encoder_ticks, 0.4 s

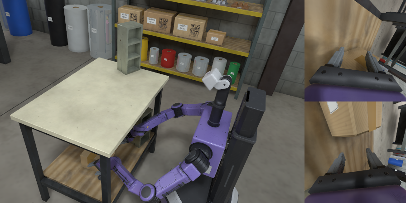R joints 62 18 94 75 1 66 -35, 671 -29 105, 74 7 -67, 67 4 74, 65. L joints 42 39 123 77 8 50 126, 693 261 73, 74 0 -67, 67 3 74, 66. Torso joints 289. Camera 42 1116 1366, 27 -78 -57, -92 -38 8
2757,2252,3122,2903,2064,2796,1653,65,2527,2487,3445,2928,2144,2616,3486,66,289

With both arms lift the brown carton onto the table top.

2749,2124,3134,2682,2097,2695,1649,65,2531,2480,3444,2919,2144,2616,3483,66,289
